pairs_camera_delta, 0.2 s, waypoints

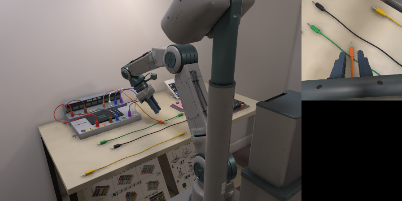R 31 44 1175, 57 81 16, -28 37 -88, 22. Base. Camera 570, -5 -92 -39

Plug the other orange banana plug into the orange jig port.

position x=+7 y=+16 z=+5 rotation rx=+0.4 ry=-0.3 rz=+0.7
